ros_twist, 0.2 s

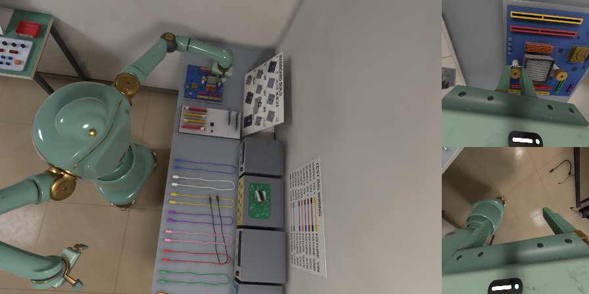R 300 -458 276, 0 0 -100, 0 -100 0, 110. L 412 648 78, 0 1 -100, -98 -22 0, 20. Base. Camera 602 -194 1371, -1 34 -94, 90 42 14

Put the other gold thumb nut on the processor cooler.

right_twist: {linear: {x: 0.000, y: 0.000, z: 0.000}, angular: {x: 0.00, y: 0.00, z: 0.00}}
right_gripper: {position: 0.110}
left_twist: {linear: {x: -0.004, y: 0.002, z: 0.000}, angular: {x: 0.04, y: 0.01, z: -2.10}}
left_gripper: {position: 0.010}
cmd_vel: {linear: {x: 0.000, y: 0.000}, angular: {z: 0.00}}
